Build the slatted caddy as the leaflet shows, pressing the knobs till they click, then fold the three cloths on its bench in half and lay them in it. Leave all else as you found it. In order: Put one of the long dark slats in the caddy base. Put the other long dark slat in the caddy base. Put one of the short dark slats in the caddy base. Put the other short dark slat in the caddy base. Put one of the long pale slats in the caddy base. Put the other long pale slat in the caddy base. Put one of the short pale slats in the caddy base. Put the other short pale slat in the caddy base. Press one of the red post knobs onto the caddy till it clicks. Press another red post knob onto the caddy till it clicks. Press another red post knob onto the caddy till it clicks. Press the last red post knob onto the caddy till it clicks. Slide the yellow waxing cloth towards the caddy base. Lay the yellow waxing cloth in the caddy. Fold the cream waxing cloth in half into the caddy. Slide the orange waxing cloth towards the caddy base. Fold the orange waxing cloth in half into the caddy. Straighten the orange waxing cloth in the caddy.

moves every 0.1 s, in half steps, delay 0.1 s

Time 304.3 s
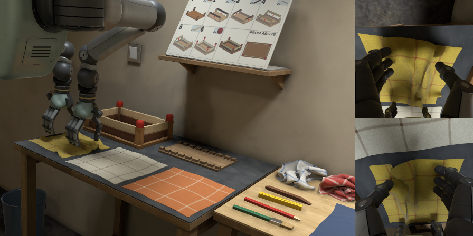C513 R425605581500600499433499426072t500453645i523543646m500543646r477543646e479488556 L393604610500600500567501574077t500549645i523454647m500455647r477455647e332494620

R497500493t500506500i500488500m500488500r500488500 L495500495t500495500i500505500m500505500r500505500
R499500494t500507500i500489500m500489500r500489500 Lt500493500i500504500m500504500r500505500
Rt500508500i500495500m500495500r500495500 L499498496t500503500i500501500m500501500r500501500
Rt500510500i500495500m500495500r500495500 Lt500494500i500507500m500507500r500505500
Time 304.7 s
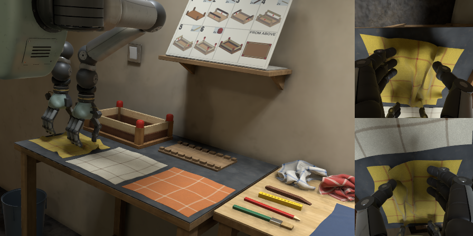C513 R424605580500600499433499426055t500458645i523531647m500531646r477531646e479488556 L393605610500600500566501575066t500545645i523460647m500460647r477460647e331494620

Rt500511500 Lt500499500i500501500m500501500r500501500
Rt500507499i500495499m500495499r500495499 Lt500496500i500501500r500502500
Rt500501500i500499500m500499500r500499500 Li500499500m500499500r500501500
Rt500501500 Lt500488498i500505499m500505499r500506499
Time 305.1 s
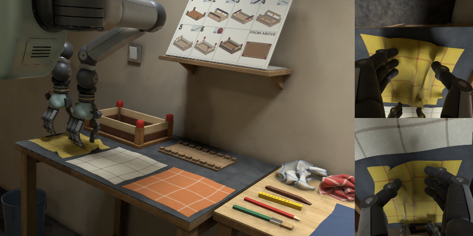C513 R425605580500600499433499426041t500468644i523527646m500527646r477527646e479488556 L393605610500600500566501575062t500543645i523463647m500463647r477462647e331494620

Rt500505499i500498500m500499500r500499500 Lt500499500i500499500m500499500r500501500
Rt500515497i500493499m500493499r500493499 Lt500498500i500501500m500499500
Rt500502500i500501500m500501500r500501500 Lt500502500i500497500r500497500
Lt500501500r500498500
